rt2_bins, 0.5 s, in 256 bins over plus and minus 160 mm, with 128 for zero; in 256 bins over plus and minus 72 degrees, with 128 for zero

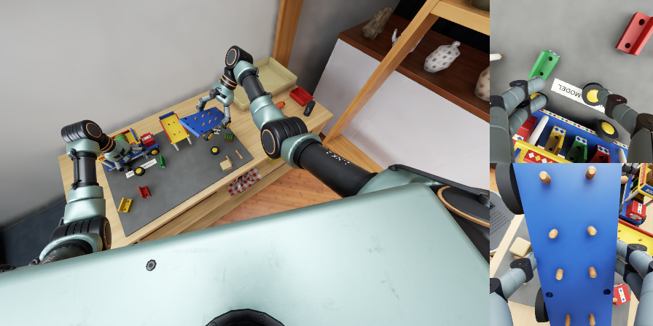R 602 27 1001, -23 57 -79, 71 65 26, 81, tips 0 -45 145, 12 53 146, -12 53 146. L 542 377 873, 7 -15 -99, -65 74 -16, 60, tips 0 39 146, 12 -38 147, -12 -38 147. Base. Camera 117 -11 1511, 45 -10 -89, -21 -98 0

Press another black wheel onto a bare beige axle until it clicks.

0 128 127 127 134 89 179 120 128 128 128 128 128 128 128 128 128 132 163 90 139 134 131 133 128 128 128 128 128 128 128 128 128 128 128 128
